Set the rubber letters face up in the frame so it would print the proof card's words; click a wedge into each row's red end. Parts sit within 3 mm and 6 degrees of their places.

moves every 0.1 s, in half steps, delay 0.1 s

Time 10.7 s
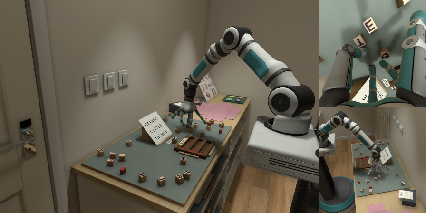C517 R549624570499600500468500405040t500469646i609465633m516522646r484522646l395466635e586496499

R526504552502480498500
R514508528500488500500
hold
R500500500
R500498498
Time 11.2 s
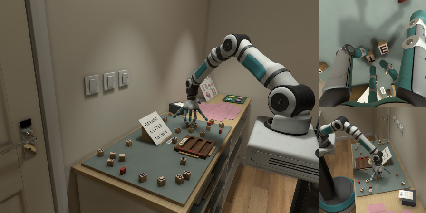C517 R554626580499600499481499402040t500469646i609465633m516522646r484522646l395466635e589503506

hold
Rt500500501i504498496r500500501l493498494
R499508496t500503501m497497501r502497501
R499520496502500498500t500507500m495494500r504494500l494498495
R499520496t500509500m494492500r506492500
R500512498t500510500m497495500r503496500
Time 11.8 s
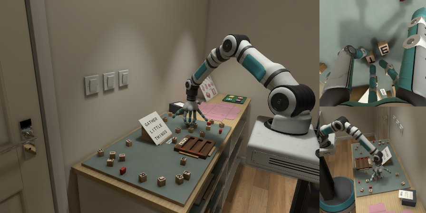C517 R553628580500600500481500402034t500472647i611464631m514519647r486520647l388464630e588504506

R502504500t500510500m497495500r503496500
Rt500501499m499499499r501498499
Ri500501500m499499498l503501503
R502496498i499501501m499500499r502497498l504501504
R502482498t500501499i499501501m500501500r502497498l505502504
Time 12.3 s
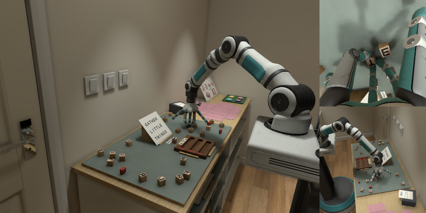C517 R553630580501600500481500402023t500478647i611464631m510514646r489516647l388464629e588505507

R501468494500504500500l504501503
R505458476500516500500
R512458454500530498500i501499499m499499500r501498499l502500502
R519466428499550496500
R526480404499566494500
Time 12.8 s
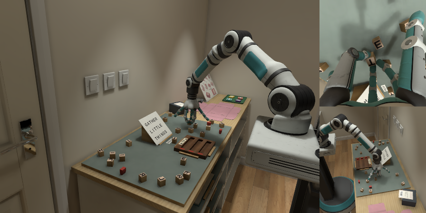C517 R555623575501600500470500405023t500478647i608465634m510514646r489516647l393465634e589498502

R528488389498576492500
R528492385498580492500l499500499
R530492387500580492500
R530492387500580492500
R530492387502580491500l501501501
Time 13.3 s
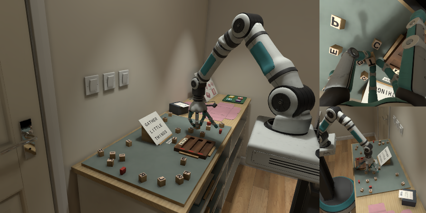C517 R562619547506600498416504446023t500478647i609465633m510514646r489516647l394465635e592482488

R528494389502578491500
R526496404502568491500
R519498422500556492500
R513504448501538496500
R508508472500522498500
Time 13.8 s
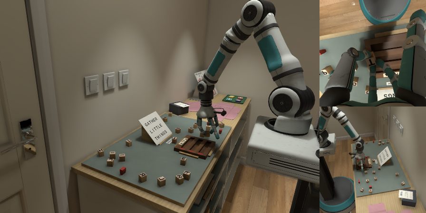C517 R569618519511599494401512510023t500478647i609465633m510514646r489516647l395466636e595473474

R506506488
hold
R502498500500500500500
R502498500
hold
R502502500
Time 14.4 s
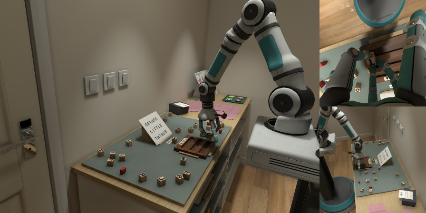C517 R570620515512599493403513520023t500478647i609464633m510514646r489516647l395466636e595473474

R503518503498500500500
R504532507496500501500
R503528505497500503500
R502518502
R500508500501500504500
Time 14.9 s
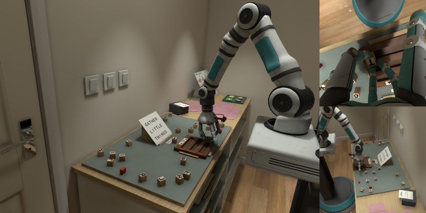C517 R570625517511599491403512519023t500478647i609464633m510514646r489516647l395466636e593476478

R498502500503500505500
R502504500506500509500r500498499
R505508497507500513500
R508508498507500513500
R508508500507500511500
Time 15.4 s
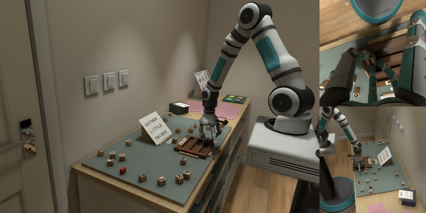C517 R570628516503600495402504520023t500478647i609464633m510514646r488516647l395466636e594475479

hold
R504502501
hold
hold
hold
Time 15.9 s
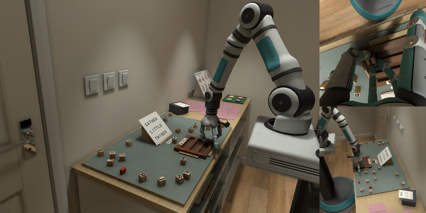C517 R571629517500600497402500520023t500478646i609464633m510514646r488516646l395466636e595475479

R502498500
Rt500501500r500499500
R502500500t500501500r500499500
Rt500499500m500501500r500501500
R502498500m501501500r499501500
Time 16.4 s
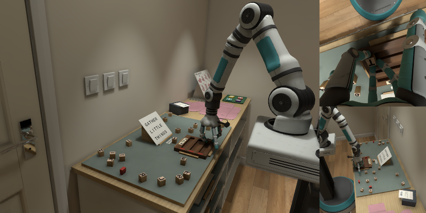C517 R571629517500600497402500520023t500478647i609464633m510514646r488516647l395466636e595475479

R502494500t500498500m501502500
R502490500t500498500m501502500r499501500
R502484502t500495500m504505500r497505500l499500499
R503478503t500494500i502499498m506508500r495506500l496498496
R512478518500492500500t500496500i503499497l494498495
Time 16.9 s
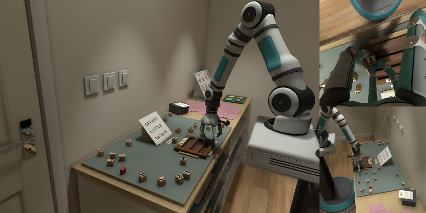C517 R571626517500600497402500520032t500473647i609464633m513517646r486519647l394466635e596474478

R528482543500480502500t500499500i503499497r498503500l494498495
R542488570502470502500i504499497
R554494593502462500500
R560498603502458500500
R562500605502458500500l499500499
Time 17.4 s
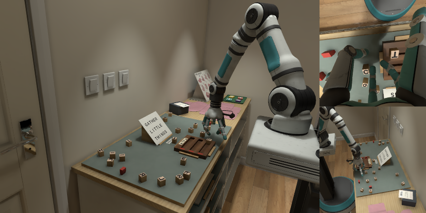C517 R581623534499600498400499495041t500471647i612464630m517523646r483523647l388464630e601475482

R562500605502456500500
R562500605502456500500
R562500605502456500500
R562500605504456499500
R560502601504458499500
